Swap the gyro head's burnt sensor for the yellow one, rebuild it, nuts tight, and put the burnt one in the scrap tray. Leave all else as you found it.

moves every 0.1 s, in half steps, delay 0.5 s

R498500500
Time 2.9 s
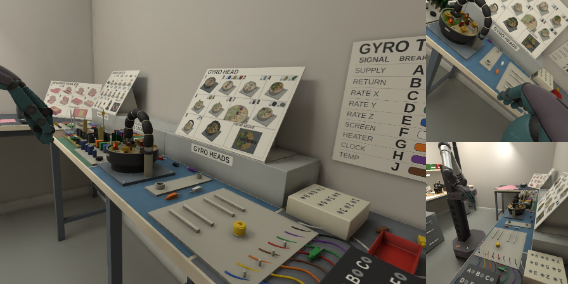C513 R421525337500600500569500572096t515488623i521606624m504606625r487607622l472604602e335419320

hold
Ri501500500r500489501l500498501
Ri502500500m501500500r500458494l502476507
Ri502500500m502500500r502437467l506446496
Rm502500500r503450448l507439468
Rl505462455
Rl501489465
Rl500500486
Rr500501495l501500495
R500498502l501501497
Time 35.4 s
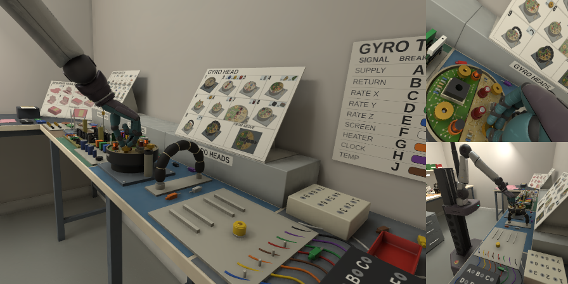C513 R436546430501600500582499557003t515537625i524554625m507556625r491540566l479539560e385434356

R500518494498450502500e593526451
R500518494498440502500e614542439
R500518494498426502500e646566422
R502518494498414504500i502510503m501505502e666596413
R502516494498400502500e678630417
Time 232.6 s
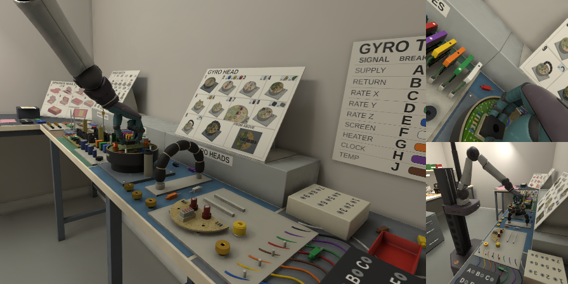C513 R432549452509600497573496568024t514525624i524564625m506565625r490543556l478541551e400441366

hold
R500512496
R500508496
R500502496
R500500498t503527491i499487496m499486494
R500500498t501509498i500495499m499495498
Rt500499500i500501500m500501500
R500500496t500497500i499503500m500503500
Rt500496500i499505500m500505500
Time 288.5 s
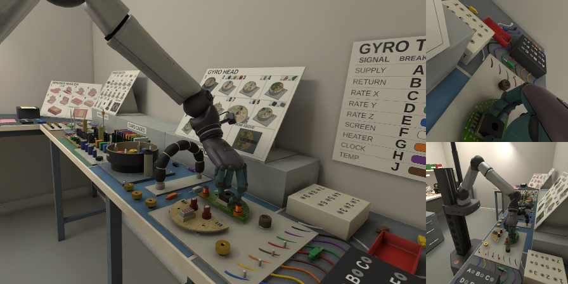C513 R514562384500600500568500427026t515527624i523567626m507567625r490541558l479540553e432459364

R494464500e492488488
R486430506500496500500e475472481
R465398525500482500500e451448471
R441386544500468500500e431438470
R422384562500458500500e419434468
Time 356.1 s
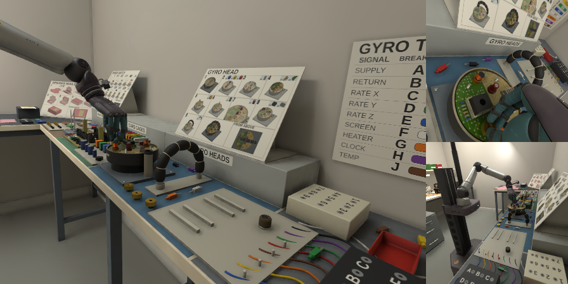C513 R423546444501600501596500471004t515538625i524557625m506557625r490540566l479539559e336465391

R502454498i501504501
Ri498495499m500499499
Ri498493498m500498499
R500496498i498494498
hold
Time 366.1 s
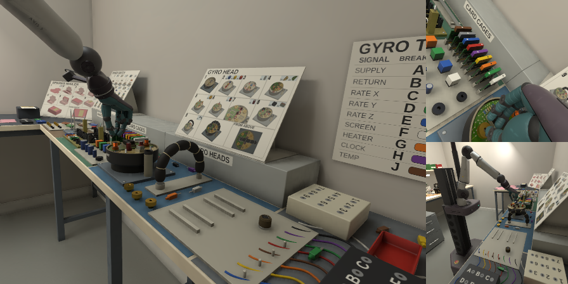C513 R423541444500600501537499593004t517538624i524559626m506557627r490540566l479539559e376435360

R534480439500558500500m500512500
R544492427500572500500e430506496
R552504416498582500500e415516519
R561508400498598500500i500501500
R569510386498612498500
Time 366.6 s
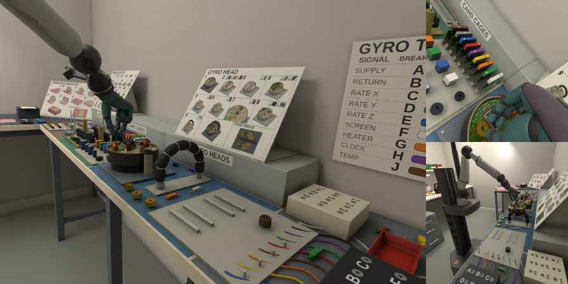C513 R424540443500600500542500591010t515534624i524560625m506560625r490540566l479539559e375434360

R572512378500624498500
R571520382500622496500
R561552398500604498500
R550586421498578498500
R532604445498548500500
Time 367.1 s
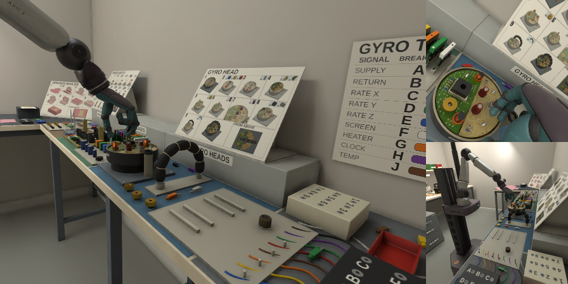C513 R434539425499600500586501552031t515524624i524570625m506570625r490540566l479539559e359436360

R519598467498528500500
R507566482
hold
hold
hold
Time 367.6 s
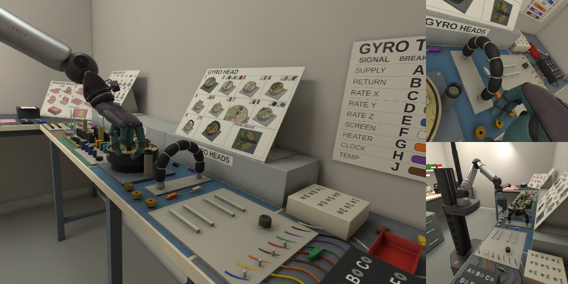C513 R447549404500600500597500478031t515524624i524570625m506570625r490540566l479539559e343455386

hold
R500516500
R502530498
R502536498
R502530496502500500500
R500524498
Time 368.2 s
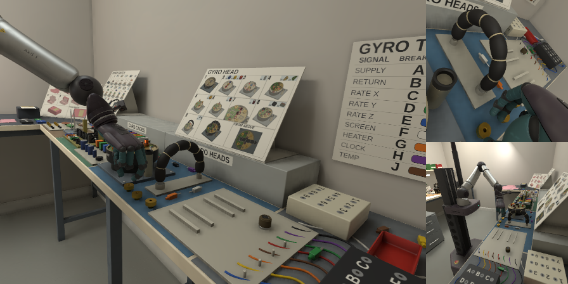C513 R449560401500600500595500470031t515524624i524570625m506570625r490540566l479539559e347463395

R500522498
R500514498
hold
hold
Rt500505500i500495500m500495500
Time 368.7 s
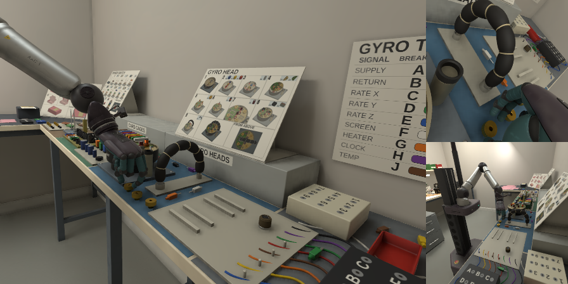C513 R449565401500600499595500470031t515524624i524570625m506570625r490540566l479539559e349465398

hold
Ri500495500m500495500
Rt500504500i500495500m500495500
Rt500504500i500495500m500495500
Rt500499500i500495500m500499500
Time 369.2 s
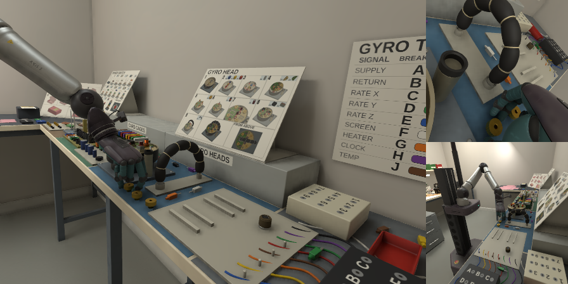C513 R449568401500600500595500470031t515524624i524570625m506570625r490540566l479539559e350465399

Rt500503499i499499499m500498499
Rt501510498i499497499m500496498r500501498l500500498
Rt501514496i499496498m500495497r500500497
Rt501510497i499496499m500496498r500500497l501500497
Rt500510497i499494498m500494498r500500497
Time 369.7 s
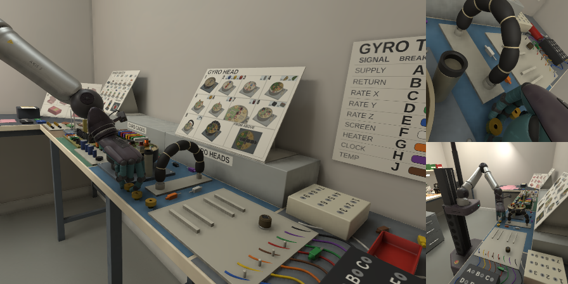C513 R449568401500600500595500470019t515528625i524562626m506563626r490540566l479539559e350465399

Rr500500497l501501498
Rr500500497l501501498
Rt500511498r500500497l500500498
Rl500500498
Rt501512497r500501498l500500498
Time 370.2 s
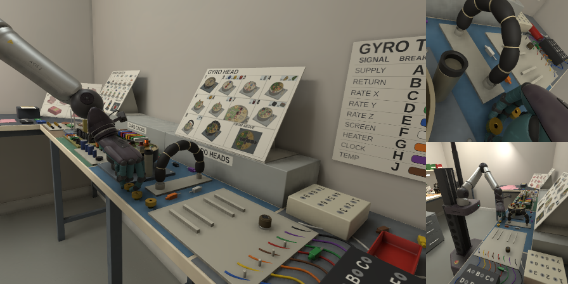C513 R449568401500600500595500470017t515530624i524562625m506562625r490540563l479539557e350465399

R500494498l500501498
R500466498r499501498
R500432500500498500500t501512496m500493497r499501499l500501499
R498394512500484500500t501513496i499494498l500501499
R495376530500466500500r500502499
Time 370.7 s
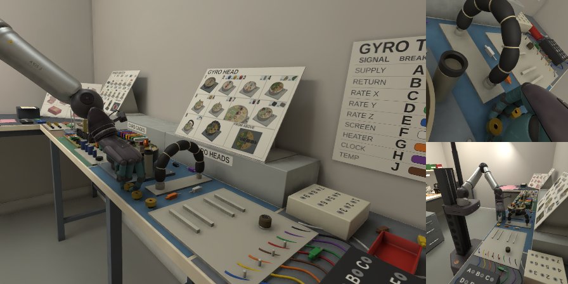C513 R449568401500600500595500470017t515530625i524562625m506562625r491540559l479540553e350465399

R490380556500440500500t501514496i499493498
R486402576500418500500
R485440592500400502500
R483470601500390502500e617412395
R483488599502394500500e626436418
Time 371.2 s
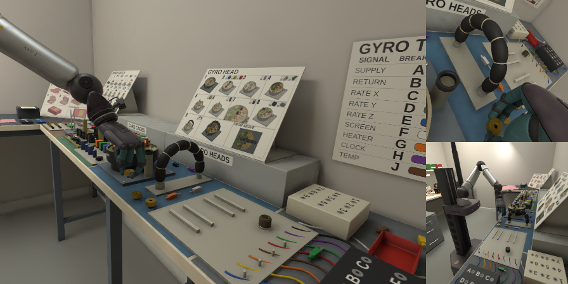C513 R449556402500600500597500475017t515530624i524562625m507562625r490541557l478541551e347461394

R483492593504402498500e616460445
R484494584504410498500e605478467
R486494580504414500500e598492485
R486494580504416500500
R484496582504414502500
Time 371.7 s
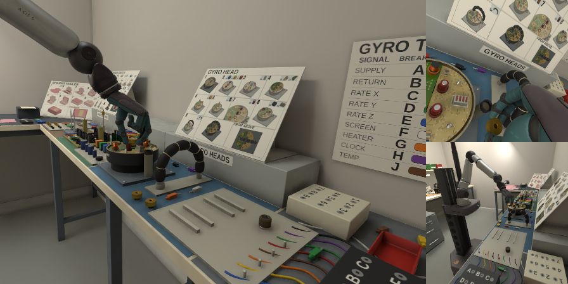C513 R445541421499600499592502540017t515530624i524562625m507562625r490543556l478542551e357441370

R481498591502402502500
R481502601502390502500
R483520591502404502500
R488540566504432502500
R491542534502462504500
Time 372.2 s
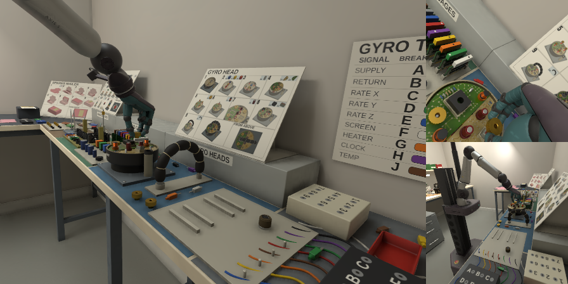C513 R442540439501600499547501588017t515530624i524562625m507562625r490543556l478542551e379436364

hold
hold
hold
R498504496
R498508494
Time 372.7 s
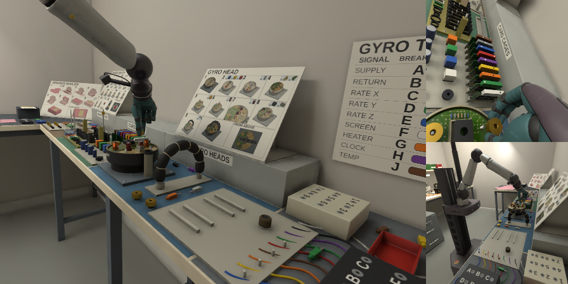C513 R439543458501600499483501598017t515530624i524562625m507562625r490543556l478542551e397443374

hold
hold
hold
R502502498
R502504498
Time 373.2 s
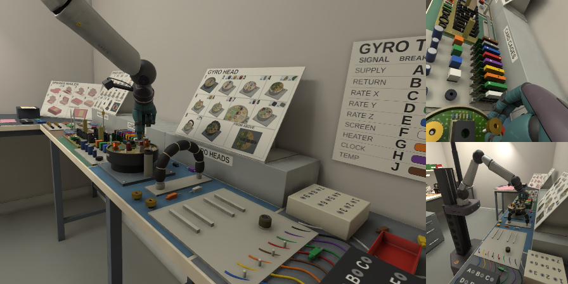C513 R439546459500600500478500598017t515530624i524562625m507562625r490543556l478542551e400446376

R502508498
R500510498
R500510496
R500510496
hold
hold
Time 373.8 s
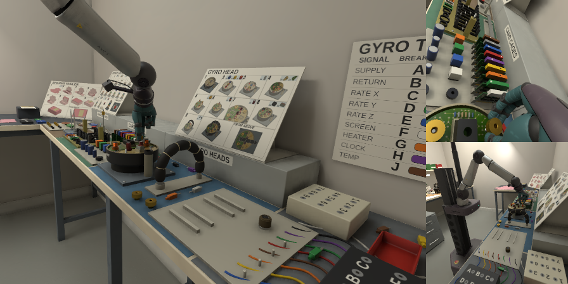C513 R439547459500600500478500598017t515530624i524562625m507562625r490543556l478542551e401446376

hold
hold
Rt501507498i499497499m500496499
Rt500499500i500499500m500499500
Rt500498500i500502500m500502500
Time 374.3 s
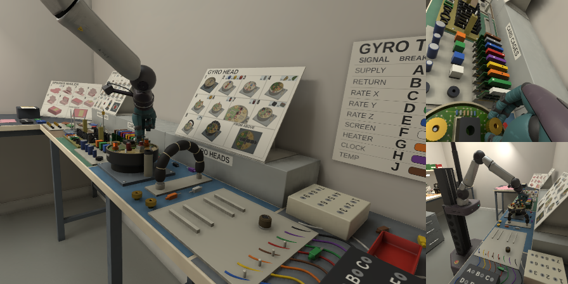C513 R439550459500600500478500598017t515530624i524562625m507562625r490543556l478542551e402447377

Rt500496500i500504500m500504500
Rt500494500i500507500m500507500r500499502l500499501
Rt500496500m500507500r500498504l501497503
Rm500504500r500499503l501498505
Rm500501500r500499506
Rm500499500l500500503
Rr500499505
Rr500500502l500500502
Rr500500502
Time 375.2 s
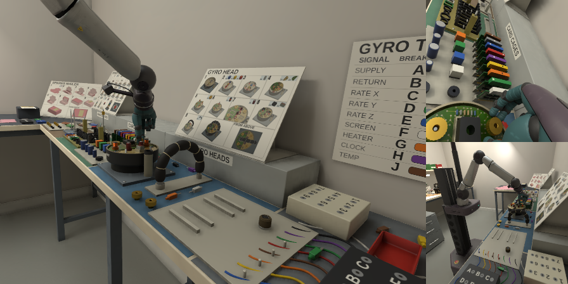C513 R439549458500600500478500598031t515524624i524569625m507570626r490541559l479539553e402447377

Rl500500502
hold
R500490498
R500472498
R500466498
R500474498
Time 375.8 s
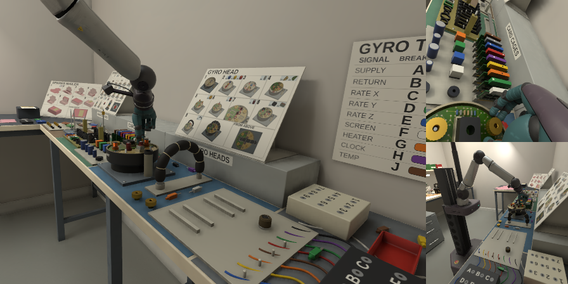C513 R439549458500600500478500598031t515524624i524570625m507570626r490540566l478539558e402447377

hold
hold
hold
R502484496502462500500t500505500i499494500m500494500
R504472496502424498500
R508472496500394498500i500494500m500494500
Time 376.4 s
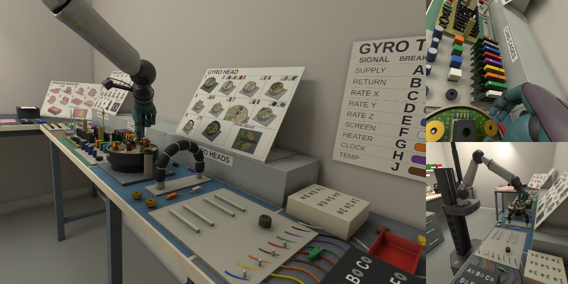C513 R439545458500600500479500598031t515524624i524570625m507570626r490540566l478539559e401445376

R504484498500386500500t500504500i500494500m500494500e565564548
R502496498500384500500t500504500i500494500m500494500
R500500500500384502500i500494499m500494499
R500506498498384500500t500504500
R500512498498384500500t500504500i500498500
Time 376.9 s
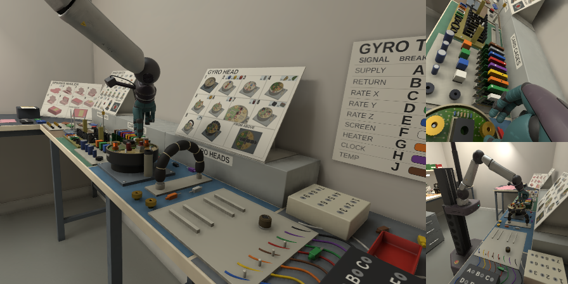C513 R439543459500600500461500592023t515527624i524566626m507565626r490540566l478539559e404447376

R500522500498384500500t500504500
R500530500498400502500t500502499m500499500
R498528498498470502500t501511496i499494498m499494498r500500498l501500499e501540530
R500520496500550500500t500504499i500498499m500499499r500500499l501500500
R502510494500608500500t500510497i499495498m499496498r500500498l500500499
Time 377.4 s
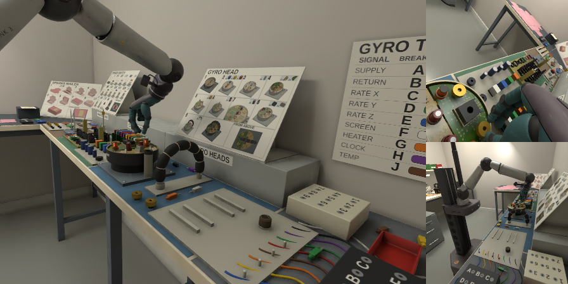C513 R439541459501600501405500530010t515532624i524557625m507557625r490540566l478539559e416462387

R504510494500632500500t501514495i498493497m500494497r500500497l500500497
R504508496500638500500t501513495m500494497l501500497
R502508496500638500500t502510496i499495499m500496498r500500497l501501497e444404434
R500508496502638500500t502508497i499496499m499497499r500500497l501501498e428414440
R500508496502638500500t501506498i499498500m499498500l500501498e416424448
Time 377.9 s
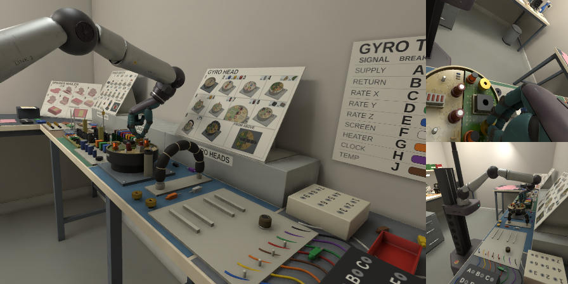C513 R439546459500600500401500485000t516542622i524554624m506553624r490540565l479539559e419474396

R500508494500640500500t501504499i499500500m500499500r500500497l500500498
R498508494500636500500t501502499i500501500m500501500l500500498
R496510494500624500500t501500501i501502501r500501498l500501498
R496510494500608500500t501498501i501502501m500502501l500501499
R496510494500598500500t502500500m500501500r499502500l500501500
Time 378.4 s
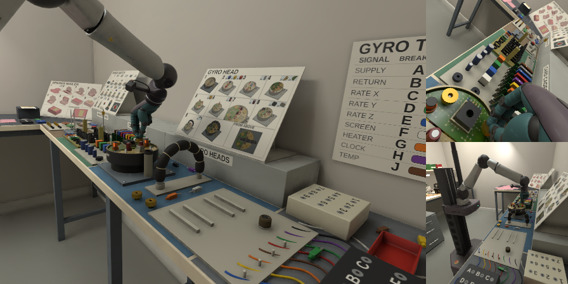C513 R439546459500600500433500574000t515544622i523551623m506551623r490540561l479540555e411453381

R494512496500592500500t501499501e364520556
R494512496500588500500t501498501i500503501m500501500l500500501
R494512498498588500500t502500501i500502501m500500501r500500501
R496514498498596500500t502499501
R496512500498606498500t502498501
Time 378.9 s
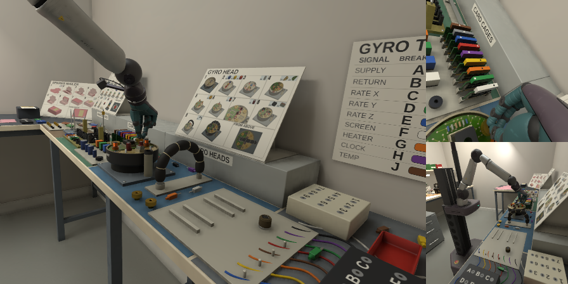C513 R439546458500600500522500598000t514544622i523551623m506553624r490541558l479541552e391443376

R496512500498618498500t501497501i500502501
R494510502498628498500t501496501i501503501m501501501r500500501l501499501e399690593
R496510502500634498500l501499502e458674585
R496510502500638498500t501495502m500502501r500499502e516644578
R498496502500614498500m500502501r500499502l500500502e548590559
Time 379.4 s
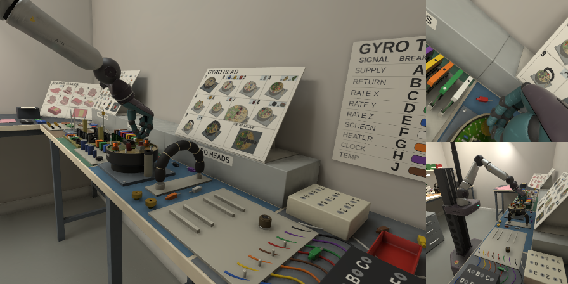C513 R439546458499600500578501562000t514544622i523552624m506553624r490542559l478541553e359452390

R500472502500570500500r500499502
R500460500500530500500i500502501
R502462496t500497501i500502501m500501501r500500502l500500502
R500482496m500501500r500500502
Rm500501500r500500502
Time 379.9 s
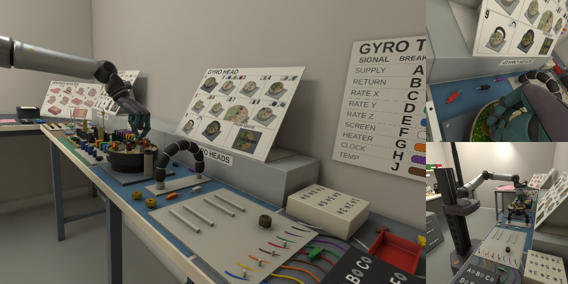C513 R438546458500600501597500474000t514543622i523552624m506554624r490542560l479540555e341487408

Rr500500502l500500502
Rr500500502
hold
R500498496500492500500l501499501
R502500496500454502500
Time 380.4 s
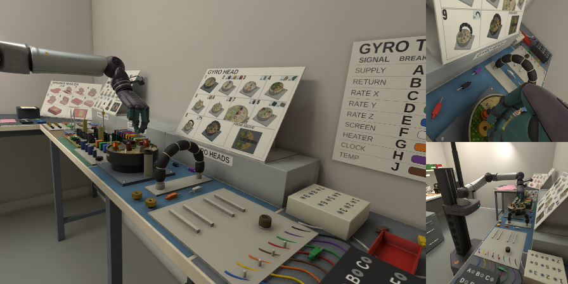C513 R438540459500600500584500446003t515538624i524556625m506556625r490541563l478540557e347490412

R502502494500412502500e451444455
R500502492500380502500
R500502492502368498500
R502500492502368498500
R502502494502372498500
R502500494502382498500
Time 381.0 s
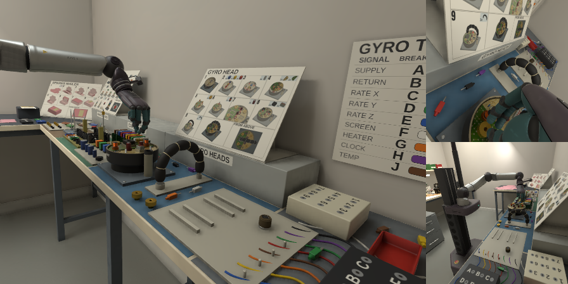C513 R438541459499600500591500459004t515537625i524556625m506556625r490541566l479539560e345489411

R502496496504392498500e665376401
R502492498504398498500
R502490500504400500500
R502488500504400500500e636472446
R502488500504394500500e617496471
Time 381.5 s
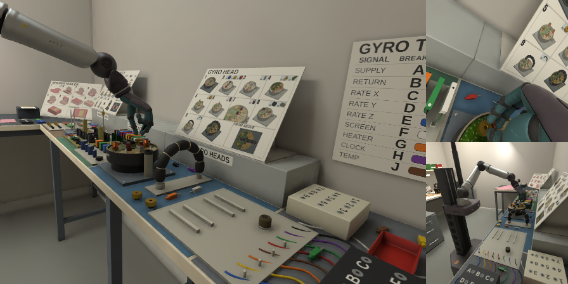C513 R439542458499600498586502551004t515537625i524556625m506556625r490541566l479539560e348461395

R502492500504382500500e608516495
R504494500504372502500e607536517
R504496500504366504500
R504496500502364504500
R504498500502364502500
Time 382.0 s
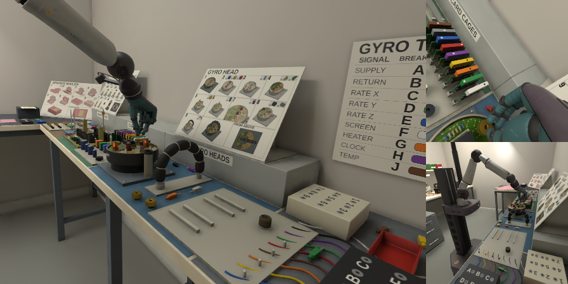C513 R439542458500600498527502596004t515537625i524556625m506556625r490541566l479539560e382442377

R504500498500364502500e576594568
R502506498500364502500
R500514498498362502500
R500526498498362502500
R500530498498398502500
